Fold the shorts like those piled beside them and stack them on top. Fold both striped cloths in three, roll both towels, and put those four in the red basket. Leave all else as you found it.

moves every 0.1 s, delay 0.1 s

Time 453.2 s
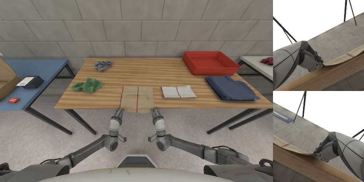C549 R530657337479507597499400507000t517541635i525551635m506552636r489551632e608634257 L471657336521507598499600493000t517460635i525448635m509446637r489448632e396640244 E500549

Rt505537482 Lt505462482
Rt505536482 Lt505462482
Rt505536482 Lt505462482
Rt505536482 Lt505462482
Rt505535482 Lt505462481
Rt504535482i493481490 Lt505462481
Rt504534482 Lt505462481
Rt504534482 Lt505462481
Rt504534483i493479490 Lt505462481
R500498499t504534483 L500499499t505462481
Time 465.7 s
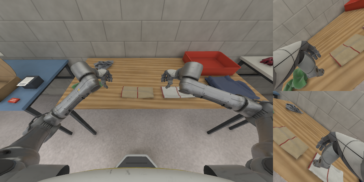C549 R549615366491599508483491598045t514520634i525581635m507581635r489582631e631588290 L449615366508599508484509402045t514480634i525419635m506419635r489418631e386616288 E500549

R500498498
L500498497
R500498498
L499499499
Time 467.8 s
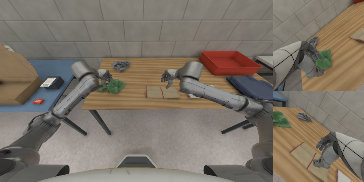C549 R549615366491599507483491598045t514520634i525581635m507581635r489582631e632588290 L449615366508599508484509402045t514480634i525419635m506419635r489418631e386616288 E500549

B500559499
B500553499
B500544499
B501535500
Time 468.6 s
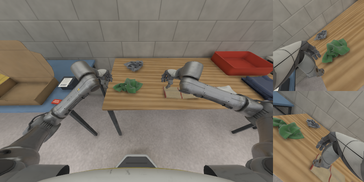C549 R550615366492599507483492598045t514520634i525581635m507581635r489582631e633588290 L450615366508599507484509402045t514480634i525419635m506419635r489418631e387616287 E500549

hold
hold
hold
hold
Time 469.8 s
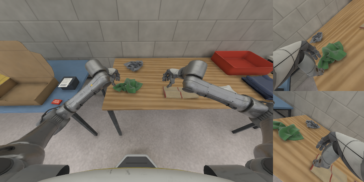C549 R552614367484599506485491598045t514520634i525581635m507581635r489582631e634587287 L463619375506600505476507403042t514478634i525420635m506420635r489419631e396615297 E500549

R506496501500501505500 L539511523500507501500m500499500
R507496502499501506500 L539511523500506501500i500500499
R507496501499501506500 L539511524500506501500
R507496501500501505500 L539511524500506501500
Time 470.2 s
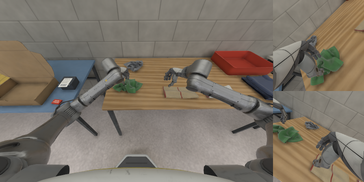C549 R554612368477597505487491599045t514520634i525581635m507581635r489582631e636586284 L479624385504600504467505406043t514478634i525420636m507420635r489419631e408613306 E500549

R506496501500501505500 L538510523500506501500
R506496501499501505500 L538511523500506501500
R506496501499501505500 L538511523500506501500
R506496502499501506500 L536512522500506501500
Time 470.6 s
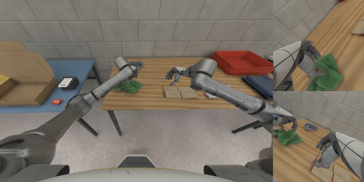C549 R557611368470595505489491599045t514520634i525581635m507581635r489582631e638585280 L495629395502600502459502409043t514479634i525420635m506419635r489419631e422609314 E500549

R504496504499501508500 L523516514
R502496505499501511500 L508522505
R500495506499502512500 L499527499
R500495506499502512500 L498527498
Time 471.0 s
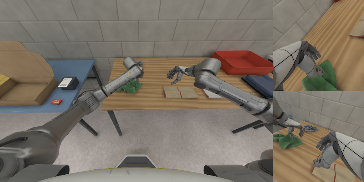C549 R558610370459591504491492599045t514520634i525581635m507581635r489582631e639585277 L505636401500600501454501411043t514479634i525420635m506419635r489419631e431607317 E500549

R501496507499502512500 L499526499
R502497507499502511500 L500525499
R501498504499501507500 L499516499
hold
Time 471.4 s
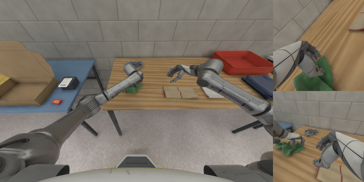C549 R559608373444583503495493600045t514520634i525581635m507581635r489582631e639588275 L505648401501600501454502411043t514479634i525420635m506419635r489419631e433611314 E500549

R498498499
hold
hold
hold
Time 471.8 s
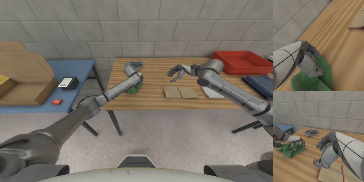C549 R558608374442582503495493600045t514520634i525581635m507581635r489582631e639588275 L505649401501600502454502411043t514479634i525420635m506419635r489419631e433612313 E500549

R498499499
R497500500 L499500500
hold
L499499500
hold
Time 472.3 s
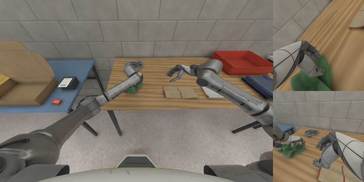C549 R558608374442582503495493600045t514520634i525581635m507581635r489582631e639588276 L505650401501600502454502411043t514479634i525420635m506419635r489419631e433612313 E500549

hold
L500506498
L501513498
L501514499
L500509500
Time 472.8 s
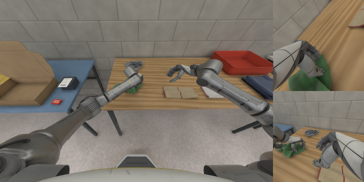C549 R558608374442582503495493600045t514520634i525581635m507581635r489582631e639588276 L505652401501600501454502411043t514479634i525420635m506419635r489419631e433613313 E500549

hold
L499503498r500501500
L499503499t500495500i500502500m500501500r500505500
Lt500491499i500504500m500502500
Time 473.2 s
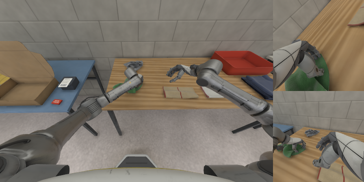C549 R558608374442582503495493600045t514520634i525581635m507581635r489582631e639588276 L505654402501600502454502411043t514479633i525420635m506420635r489419631e434613313 E500549

Lt501487498i499507499m500503499r500504500
Lt502477495i499512498m500507499r500502500
Lt503470490i498517496m500511498r500503500
Lt502475491i499516496m500510498r500504500
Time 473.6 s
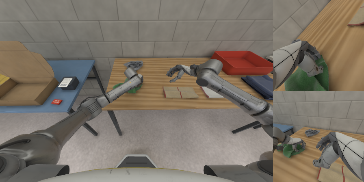C549 R558608374442582503495493600045t514520634i525581635m507581635r489582631e639588276 L505654402501600502454502411026t516466632i524427634m506423634r489424631e434613313 E500549

Lt501483493i499514496m500509498r500506500
Lt500487495m500508499r500505500
Lt500486494i499513496m499507499r500505500
Lt500485494i499514496m499507499r500504500
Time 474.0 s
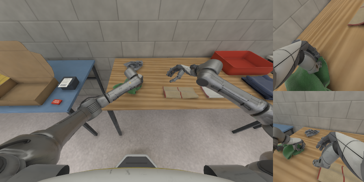C549 R558608374442582503495493600045t514520634i525581635m507581635r489582631e639588276 L505654402501600502454502411003t519452628i524434633m507432633r489430631e434614313 E500549

Lt500484493i499515495m499507498r500504500
Lt501484493i499516495m500508498r500503500
Lt501483492i498516494m500508498r500503500
L499499498t501482492i498517494m500508498
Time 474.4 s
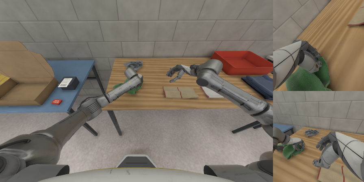C549 R558608374442582503495493600045t514520634i525581635m507581635r489582631e639588276 L505654402501600502454502411002t519452629i524435634m506434633r489435631e434614313 E500549

L498492497500500500500t501482492m500508498r500502500e497495504
L498485497t501481491m500509497r500502500
L498480498501500499500t501480491i498518493r500502500
L498479497t501480490r500502500
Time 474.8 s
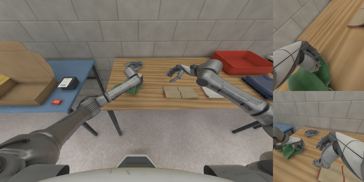C549 R558608374442582503495493600045t514520634i525581635m507581635r489582631e639588276 L505652401501600502454502411001t519452630i524435635m507435634r489438631e432612313 E500549

L498479497501500499500t501480490i498519493m499509497
L498479497501500500500t502480490m499510497r500502500
L498480497501500500500t502479490
L498484498501500500500t502478489i498520492m500510496r500502500
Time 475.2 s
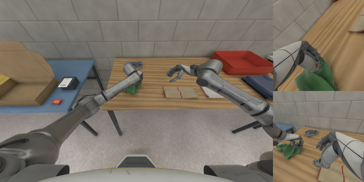C549 R558608374442582503495493600045t514520634i525581635m507581635r489582631e639588276 L505643400502600504454504411000t518452630i524435635m506436635r489440631e431611314 E500549

L499490498t502478489m500510496
Lt502477489m500511495
Lt502477489r500501500
Lt502477489
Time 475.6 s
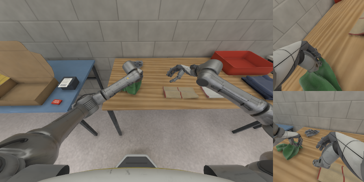C549 R558608374442582503495493600045t514520634i525581635m507581635r489582631e639588276 L504639400502600504454505411000t518452631i526436635m507436635r489442631e430610315 E500549

Lt502477488i496520492
Lt502477488
R498498499500500501500t501503500i500497500m500497500r500497500 L498492498500500498500t502477488r500501500
R497495499500500504500t501505500i500495500m500495500r500495500 L495478495500499495500t502476488m499512495
R496493499500500506500r500495500 L492466492500497493500t502476488
R495492499500500506500t501504500i500495500m500495500r500495500 L491462490499497493500t502476488i495520492
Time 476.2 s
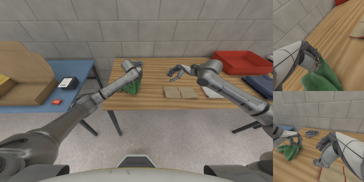C549 R557607374439579503496493600038t514524634i525578635m507578635r489578631e639589275 L504634399506600505455507411000t518452631i527437635m507436635r489443631e428610315 E500549

R495492498499500506500t500501500i499499500m499500500r500497500 L491462490499497492500t502476488
R495493499499500506500t501511498i499494499m500497499 L491462491499497492500t502476488m499512495r500501500
R495493499500500506500t500501500i500499500m500499500 L491462491499497492500t502475488i495521491
R495492499500500506500t500504500i500497500 L491462491499497493500t502475487
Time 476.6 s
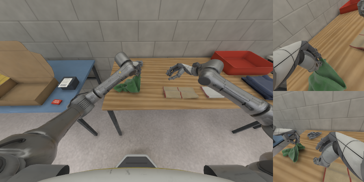C549 R555604374433574502496494600027t515530633i524573635m506575635r489574631e639589275 L501618395517598504461511409000t518452631i527437636m506437636r489443631e424609315 E500549

R495492499500500506500t500511497i500493498m500496499 L491462490499497493500t503475487m500513494
R495493499499500506500t500498500i500501500m500499500 L491462490498497492500t503475487r500501500e492491505
R494493499499500506500t499495501m500500501 L491461490498496492500t503475487
R490491499499500506500m500502501 L491460490499496492500t503475487i495522491
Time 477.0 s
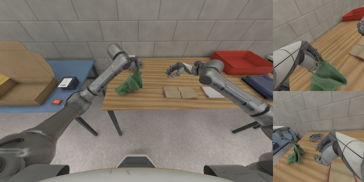C549 R554601374427568501497494600022t516533633i525571634m507572635r489574631e639590275 L498603392528596503466513407000t518452631i526437636m507437636r489444631e420606316 E500549

R488490499500500506500 L491459489499496492500t503475487
R487490498500500506500 L491459489499496492500t503475487
R488490498500500506500 L490458489499496492500t503474487i496522490
R488490499499500506500 L491458489499496491500t503474487
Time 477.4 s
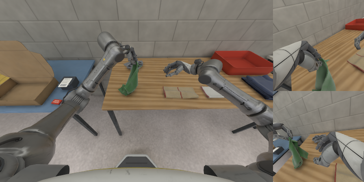C549 R549597374421561501497494600030t515528634i525574635m507574635r489574631e637592276 L495586388538592505474516405000t518452631i525437636m507438636r489445631e419603317 E500549

R488490499499500506500 L491459490499496491500t503474487
R487490499500500506500 L491460490499496492500t503474487i499523490
R487490499500500506500 L490459489499496492500t503474487
R487490498500500505500 L490458489499496492500t503474486
